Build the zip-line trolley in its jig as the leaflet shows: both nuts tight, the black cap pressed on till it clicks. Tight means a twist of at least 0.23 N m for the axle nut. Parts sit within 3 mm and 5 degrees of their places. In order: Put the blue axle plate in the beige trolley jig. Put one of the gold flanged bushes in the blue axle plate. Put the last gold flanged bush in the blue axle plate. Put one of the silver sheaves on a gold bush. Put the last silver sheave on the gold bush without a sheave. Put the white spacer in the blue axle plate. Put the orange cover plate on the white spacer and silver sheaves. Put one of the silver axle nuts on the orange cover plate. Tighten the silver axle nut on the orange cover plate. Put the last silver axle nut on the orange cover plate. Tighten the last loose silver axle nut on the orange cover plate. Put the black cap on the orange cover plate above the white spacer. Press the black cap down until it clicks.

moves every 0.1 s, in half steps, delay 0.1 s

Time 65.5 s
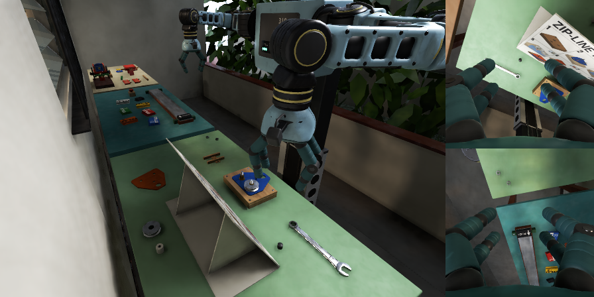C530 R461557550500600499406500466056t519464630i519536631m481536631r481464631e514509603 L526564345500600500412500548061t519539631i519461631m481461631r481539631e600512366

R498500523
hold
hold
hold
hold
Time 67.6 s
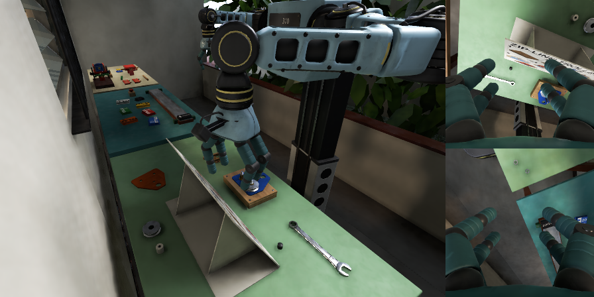C530 R483557566500600500401500488056t519464630i519536631m481536631r481464631e546510602 L501564347500600500425500566061t519539631i519461631m481461631r481539631e580513353

B498530424
B498531422
B497531421
B497530421
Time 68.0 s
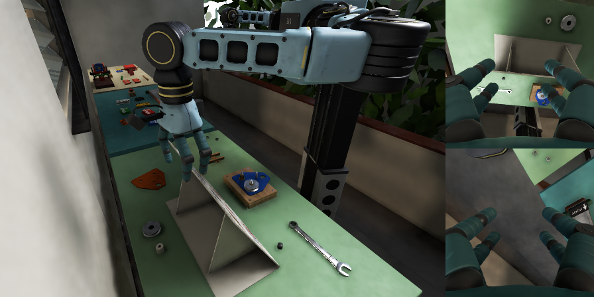C530 R509557573500600500401500511056t519464630i519536631m481536631r481464631e579510594 L476564356500600500442500582061t519539631i519461631m481461631r481539631e555513343

B498530423
B498529426
B498527430
B498525436
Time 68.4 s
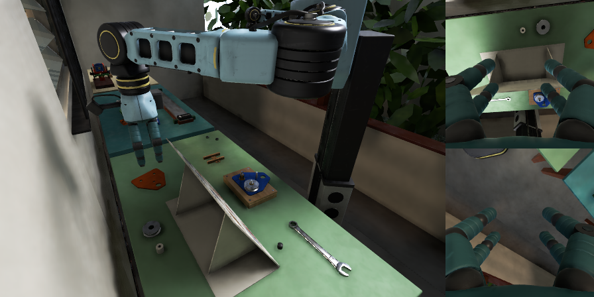C530 R536557573500600500406500534056t519464630i519536631m481536631r481464631e609510578 L453564370500600500463500593061t519539631i519461631m481461631r481539631e527513340

R503500501 B498522444
B498519452
B498515460
B498512469
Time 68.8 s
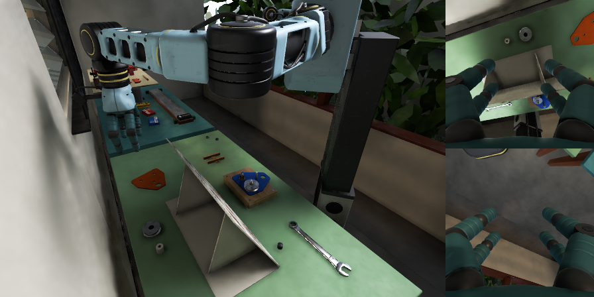C530 R555557570500600500413500549056t519464630i519536631m481536631r481464631e629510561 L440564383500600500479500598061t519539631i519461631m481461631r481539631e506513341

B499508480
B499504491
hold
hold
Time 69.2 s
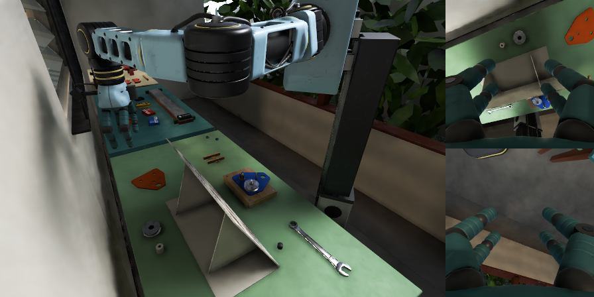C530 R560557568500600500415500553056t519464630i519536631m481536631r481464631e635510554 L436564387500600500484500599061t519539631i519461631m481461631r481539631e498513343

L506518501
L504540500
L503572498
L503598498
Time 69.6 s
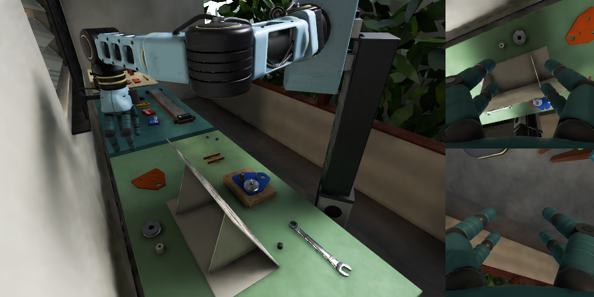C530 R561557569500600500415500553056t519464630i519536631m481536631r481464631e635510554 L437568387500600500484500599061t519539631i519461631m481461631r481539631e499513343

L506624498
L506644498
L507656500501498502500
L507660500
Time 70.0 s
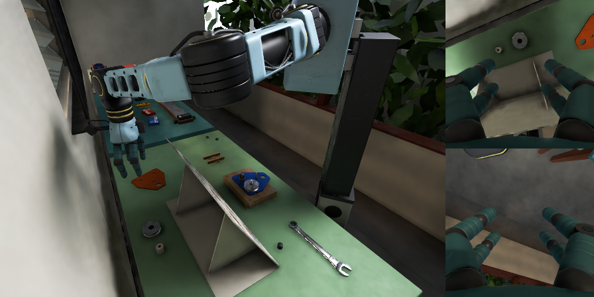C530 R561557568500600500415500553056t519464630i519536631m481536631r481464631e635510554 L437590387501600500483500599061t519539631i519461631m481461631r481539631e498517344

L509658499
L508652497
L506636498
L507618500499500503500
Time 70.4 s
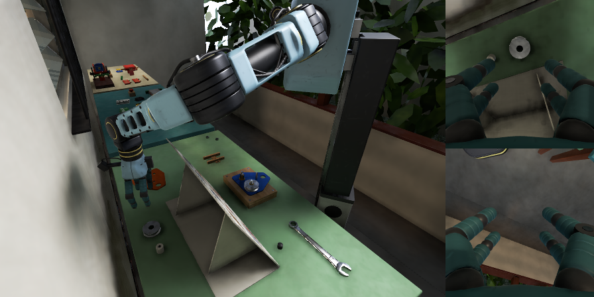C530 R561557568500600500415500553056t519464630i519536631m481536631r481464631e635510554 L438616387501600500482500598061t519539631i519461631m481461631r481539631e494525348

L504590500e485534531
L504564500
L503536498
hold
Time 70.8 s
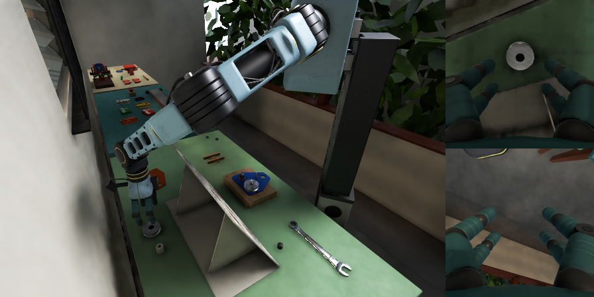C530 R561557568500600500415500553056t519464630i519536631m481536631r481464631e635510554 L438631387500600500482500598061t519539631i519461631m481461631r481539631e492532354

hold
hold
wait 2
L501500502
L499500503
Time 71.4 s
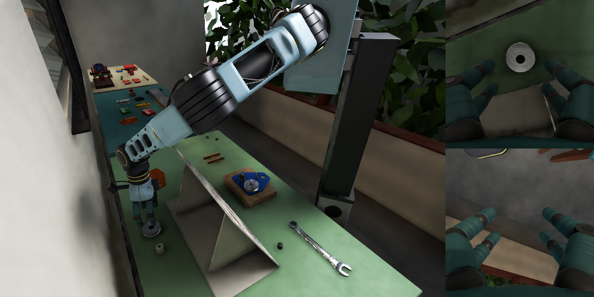C530 R561557568500600500415500553056t519464630i519536631m481536631r481464631e635510554 L438633387500600500482500598061t519539631i519461631m481461631r481539631e492533355

hold
L500498500
hold
hold
L501518497
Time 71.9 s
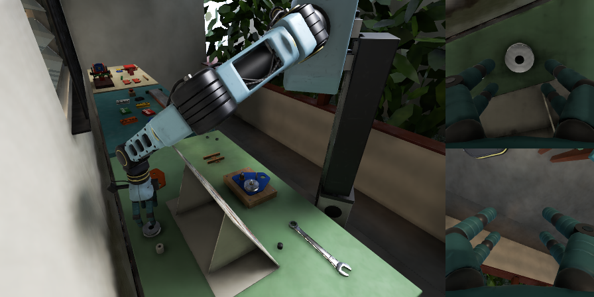C530 R561557568500600500415500553056t519464630i519536631m481536631r481464631e635510554 L438633387500600500482500598061t519539631i519461631m481461631r481539631e491533355

L501536497
L502554499
L500560500
L502558499
